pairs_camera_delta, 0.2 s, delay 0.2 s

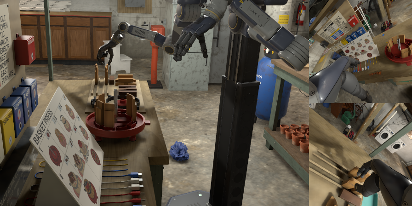R -294 -242 2047, -4 94 34, -99 0 -11, 24, tips 15 28 124, 24 66 125, 7 66 125, -10 40 66, -21 39 59. L 125 -162 1167, -4 94 34, 90 -11 42, 96, tips 15 12 123, 21 -106 124, 4 -106 125, -13 -107 122, -28 -104 102. Base. Camera 621, 4 -94 -34

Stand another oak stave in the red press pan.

R: position x=-2 y=+22 z=+6 rotation rx=+0.3 ry=-0.3 rz=-0.6 grip=-9 thumb thumb_x=+0 thumb_y=+4 thumb_z=+0 index index_x=+0 index_y=-5 index_z=+0 middle middle_x=+0 middle_y=-5 middle_z=+0 ring ring_x=+0 ring_y=+0 ring_z=-1 little little_x=+0 little_y=+0 little_z=+0 | L: position x=+0 y=+0 z=+0 | base forward=+0 left=+0 turn_left=+0.0
